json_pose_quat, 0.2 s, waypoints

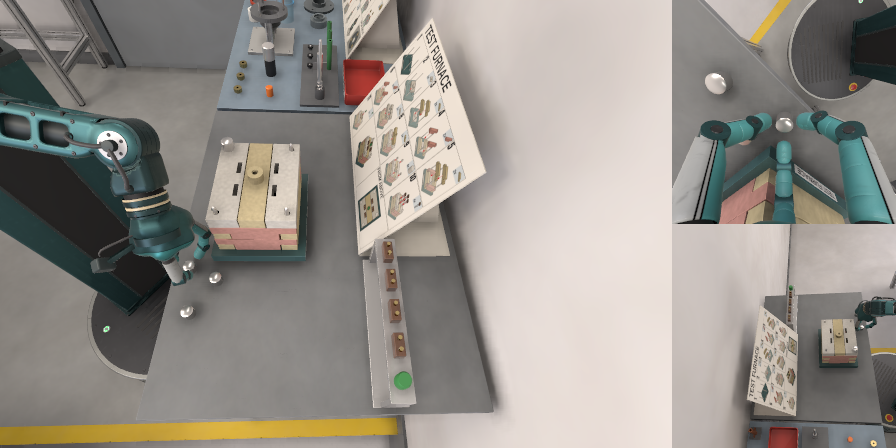R 296 44 35, 1 0 -100, -77 64 0, 33, tips 0 -25 153, 22 13 152, -21 12 152. Base. Camera 653 -37 605, -26 47 -85, 83 56 5
{"arm": {"position": [0.296, 0.044, 0.035], "rotation": [0.002, -0.426, 0.905, -0.001], "gripper": 0.033, "thumb": [0.000, -0.025, 0.153], "index": [0.022, 0.013, 0.152], "middle": [-0.021, 0.012, 0.152]}, "base": [0.000, 0.000, 0.000]}

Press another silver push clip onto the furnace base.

{"arm": {"position": [0.295, 0.044, 0.020], "rotation": [-0.002, -0.426, 0.905, 0.000], "gripper": 0.030, "thumb": [0.000, -0.022, 0.153], "index": [0.020, 0.012, 0.152], "middle": [-0.019, 0.011, 0.153]}}
